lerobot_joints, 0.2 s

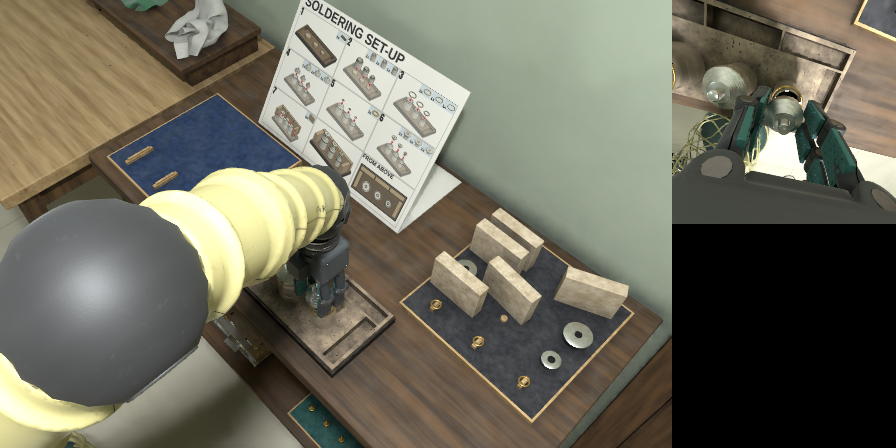R joints 159 29 2 120 -41 -45 33, 607 -354 113, 0 0 -100, -18 -98 0, 42. Torso joints 504. Camera 198 -687 977, 49 36 -79, 60 -80 0
{"j1.pos": 158.9, "j2.pos": 28.8, "j3.pos": 2.4, "j4.pos": 120.4, "j5.pos": -40.8, "j6.pos": -45.1, "j7.pos": 32.9, "grip.pos": 37, "t1.pos": 504.5}

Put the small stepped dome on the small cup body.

{"j1.pos": 158.0, "j2.pos": 28.5, "j3.pos": 2.0, "j4.pos": 120.7, "j5.pos": -41.3, "j6.pos": -43.6, "j7.pos": 33.1, "grip.pos": 34, "t1.pos": 504.6}
